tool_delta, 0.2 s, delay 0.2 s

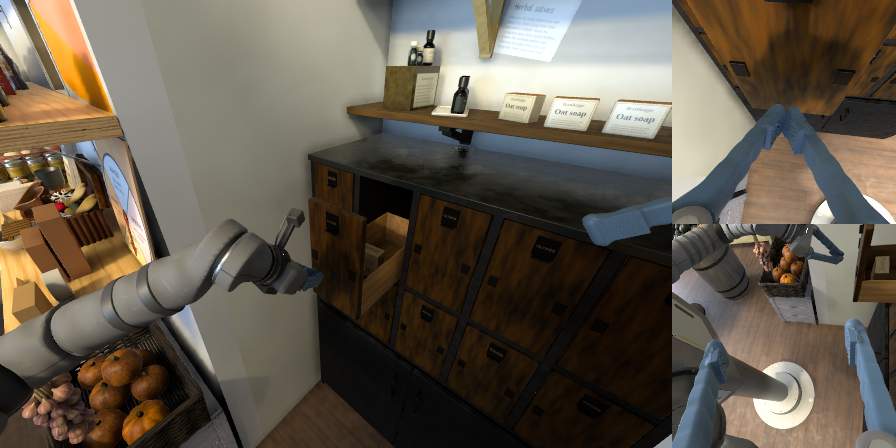R 241 133 171, -75 62 22, 38 14 91, 124. L -48 399 453, 39 70 60, 74 16 -66, 0. Camera 527, 0 50 86, 100 0 0

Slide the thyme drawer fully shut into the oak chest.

L512501512500500500501
